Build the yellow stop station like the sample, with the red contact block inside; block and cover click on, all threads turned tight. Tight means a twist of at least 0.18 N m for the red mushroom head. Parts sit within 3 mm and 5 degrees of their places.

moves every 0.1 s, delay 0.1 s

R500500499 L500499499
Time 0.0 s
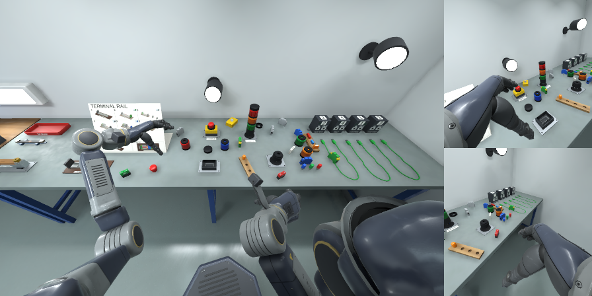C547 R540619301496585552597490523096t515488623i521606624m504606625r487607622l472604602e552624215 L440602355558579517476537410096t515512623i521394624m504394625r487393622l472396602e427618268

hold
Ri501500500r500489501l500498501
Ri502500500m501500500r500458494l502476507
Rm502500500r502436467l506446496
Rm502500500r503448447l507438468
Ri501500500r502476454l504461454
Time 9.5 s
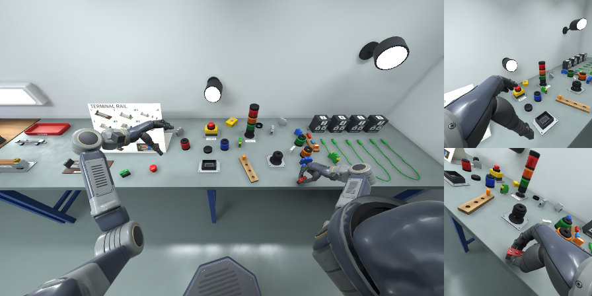C547 R601662346468595497470493595011t514532624i524557626m506560625r490541558l479540553e578623267 L440602355558579517476537410096t515512623i521394624m504394625r487393622l472396602e426618267

R487450501499504500500
R474457505499505500500t503515496r499501499l500501499
R461469507499505500500
R452481509499505500500
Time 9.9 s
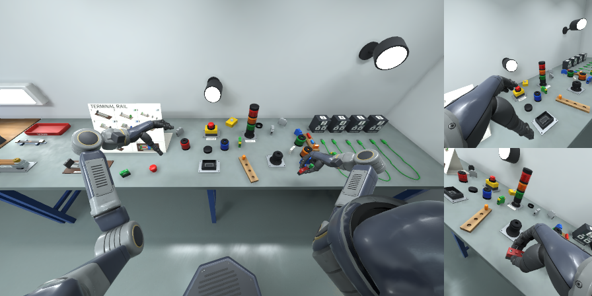C547 R593644348469595499476494597011t514532624i524557626m506560625r490541557l479541552e577624267 L439602355558579517476537410096t515512623i521394624m504394625r487393622l472396602e426618267

R449491510500504500500r500502499l500501499e482509495
R447497511500504501500
R447498511500504501500
R447499511500504500500
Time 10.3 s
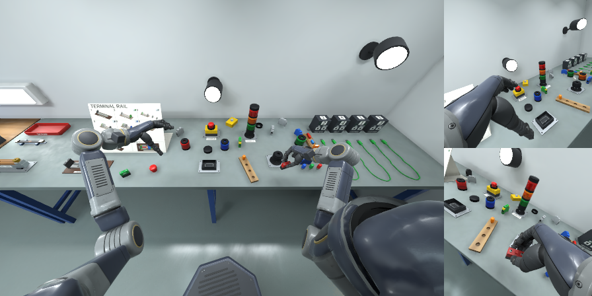C547 R571640353468595500482494598011t514532625i524557626m506559625r490543556l478542551e569628265 L440602355558579517476537410096t515512623i521394624m504394625r487393622l472396602e426618267

R447499510500504500500
R447499510500504500500
R448500511500504500500
R448500511499505500500
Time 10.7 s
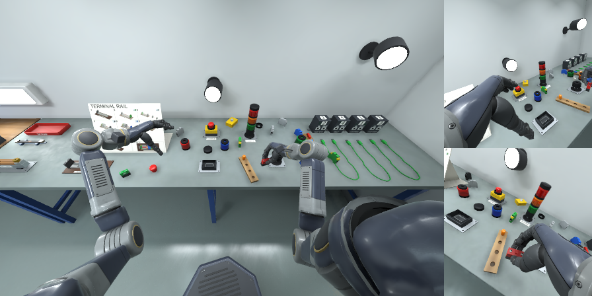C547 R548640359469595501488495599011t514532625i524557626m506559625r490543556l478542550e562630265 L440602355558579517476537410096t515512623i521394624m504394625r487393622l472396602e427618267

R447499511499505500500
R448499511500504500500
R448499510500504501500e497496516
R448499510500504501500e497494520
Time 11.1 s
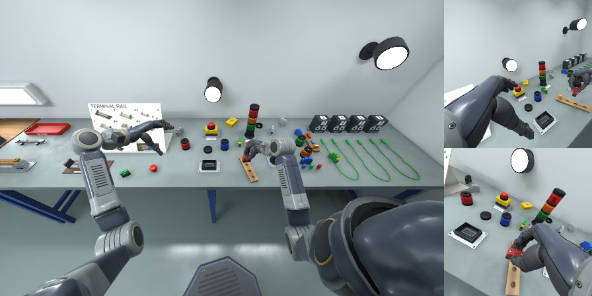C547 R526640364469595502495496600011t514532625i524557626m506559625r490543556l478542550e558630269 L440602355558579517476537410096t515512623i521394624m504394625r487393622l472396602e427618267

R448499511500505500500t504516495m499495498e494493524
R448499511500505500500e491492527
R448500510500504501500
R448503510500504501500
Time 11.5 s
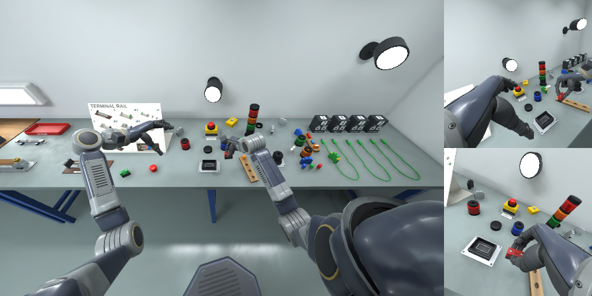C547 R503640370469595503502497600011t515532625i524557626m506559625r490543556l478542550e556627279 L440602355558579517476537410096t515512623i521394624m504394625r487393622l472396602e427618267

R450508510500505500500
R457520508500506500500
R466531506500505501500
R481533503500504501500
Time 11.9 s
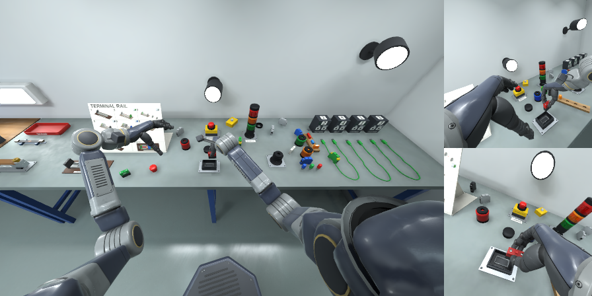C547 R482647374469595505509498600011t515532625i524557626m506559625r490543556l478542550e548623289 L440602355558579517476537410096t515512623i521394624m504394625r487393622l472396602e427618267

R495528501
R501517499500501500500
hold
R501500499
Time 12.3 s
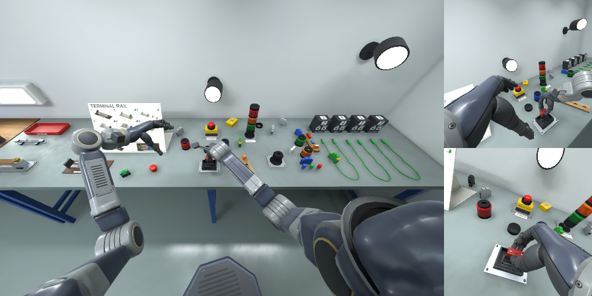C547 R479657375469595506512498599011t515532625i524557626m506559625r490543556l478542550e545623288 L440602355558579517476537410096t515512623i521394624m504394625r487393622l472396602e427618267

Rt503515495i498489496m500496499
hold
hold
R501499499
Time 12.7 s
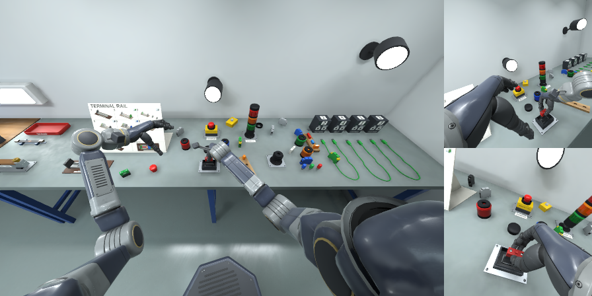C547 R479657375469595506512498599011t515532624i524557626m506560625r490543556l478542550e545623288 L440602355558579517476537410096t515512623i521394624m504394625r487393622l472396602e427618267

hold
R501499499
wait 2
R500506498
R499513498
R500515498
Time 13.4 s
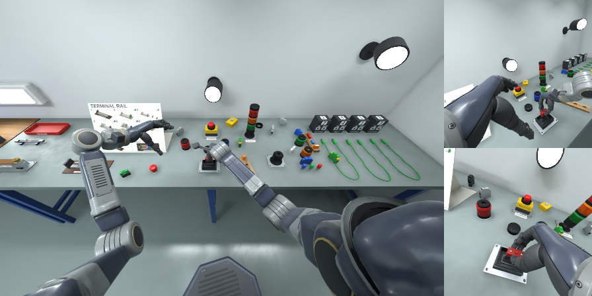C547 R479658375469595506512498599011t515532624i524557626m506560625r490543556l478542550e545623288 L440602355558579517476537410096t515512623i521394624m504394625r487393622l472396602e427618267

R501512499
R501510499
R500508499e502498502
hold
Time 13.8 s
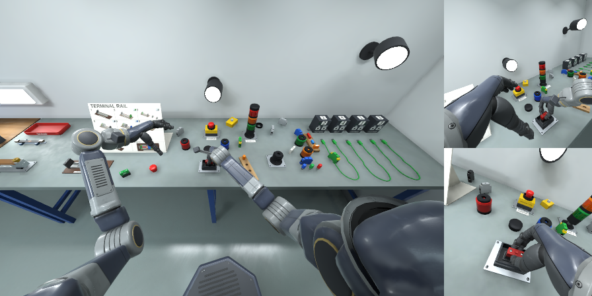C547 R479664375469595506512498599011t515532624i524557626m506560625r490543556l478542550e545624286 L440602355558579517476537410096t515512623i521394624m504394625r487393622l472396602e427618267

R501500499
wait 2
R500500499
hold
Rt504529489i496481492m500488495r500499501l501500501
Rt507545474i494472485m499479489r500499502l501499502
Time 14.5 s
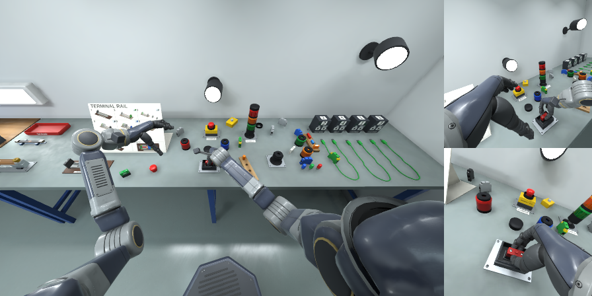C547 R479665375469595506512498599011t515532624i524557626m506560625r490543556l478542550e545624287 L440602355558579517476537410096t515512623i521394624m504394625r487393622l472396602e427619267

R500501499t510554462i492467480m499474484r500500501l500500501
R500504499
R501507499t510554461i492466479m497473484r500501499
R501509499499500500500
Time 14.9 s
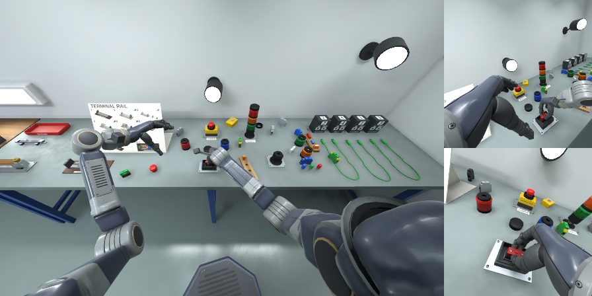C547 R479665375469595506512498599009t515534624i524557626m506559625r490543557l478542552e545624287 L440602355558579517476537410096t515512623i521394624m504394625r487393622l472396602e427619267

R501512499
R501514498
R501515498t510554460i492469482m497473482r500500499l501500499
R501516499
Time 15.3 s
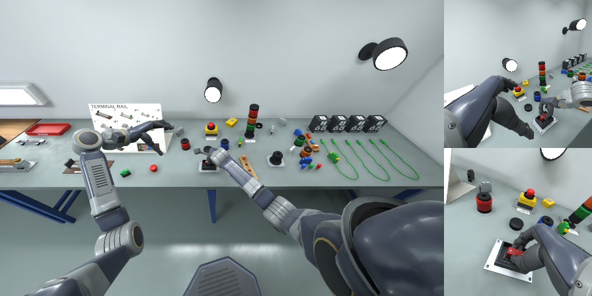C547 R479666376468594506511497599008t515533624i524556626m507558625r490543557l478542552e545624288 L440602355558579518476537410096t515512623i521394624m504394625r487393622l472396602e427619268

R501517499
hold
R501514498
R501510498
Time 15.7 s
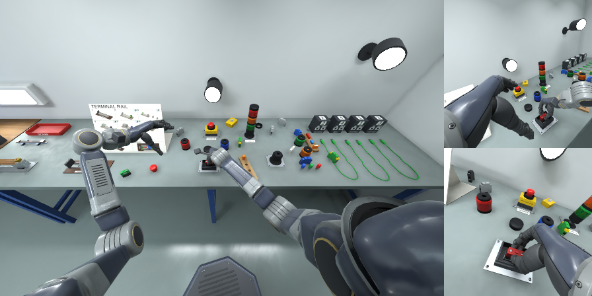C547 R479666377467594507511497599008t515533623i525556626m507557624r490543556l478542551e545624289 L439602356558579518476537410096t515512623i521394624m504394625r487393622l472396602e426619269

R501506498
R500503498499500499500
R500500498
R500497498
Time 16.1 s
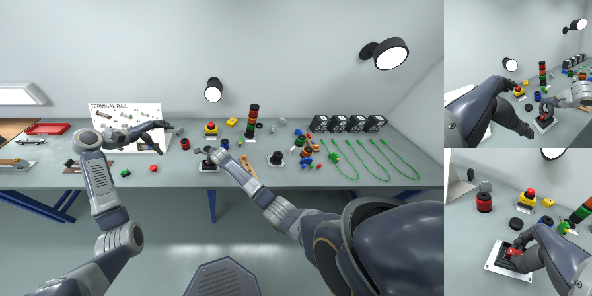C547 R479665375468595505511498599009t515533623i525556626m507558624r490543556l478542551e545624287 L440602355558579517476537410096t515512623i521394624m504394625r487393622l472396602e427618268

R500496498
hold
hold
R500498498t504532486i495484493m498485493
R500499498t500499500i500499500m500499500
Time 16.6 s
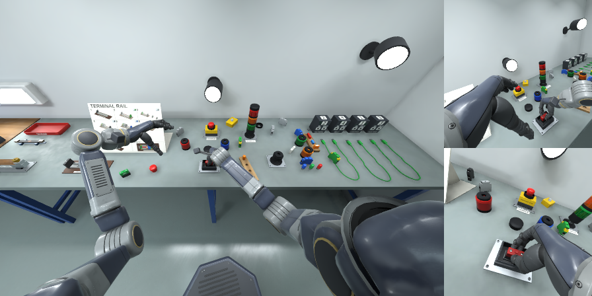C547 R479665374469595505512498599009t515533623i525556626m507558625r490543556l478542551e545624286 L440602355558579517476537410096t515512623i521394624m504394625r487393622l472396602e427618267

Rt500498500i501501500m500501500
Rt501497500i502502500m501502500
Rt500497499i500503499m501503499
Rt500494500i500509499m500507499r500499502l500499501
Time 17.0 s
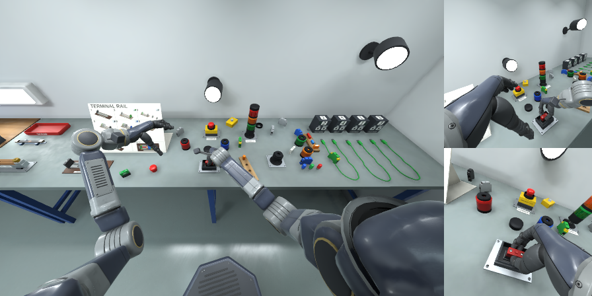C547 R479665375468595505512498599014t514530624i525558626m507561626r490543556l478542551e545624286 L440602355558579517476537410096t515512623i521394624m504394625r487393622l472396602e427619267

Ri499512498m500510499r500497503l500498505
Ri499509500m499507500r500499505l500499504
R501496500t501499501i499503500m500502501r500499503l501498504
R501482500m500500501r500501505l501499504
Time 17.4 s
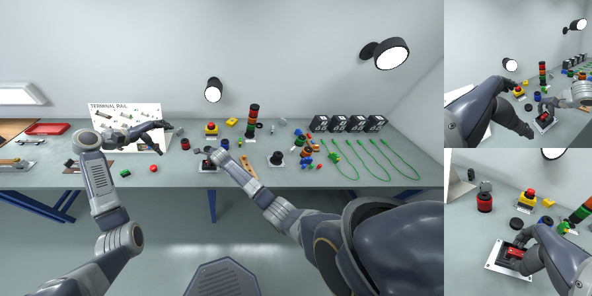C547 R479665375468595505511498599028t514526623i524569625m507568624r490541559l478540554e545624287 L440602355558579517476537410096t515512623i521394624m504394625r487393622l472396602e427619267

R501467500t501508499i499498499m500498499r500499505l501499504
R501456499t500501500i500499500m500499500r500499505
R500453499
R500461499m500501501l500500501e501491515
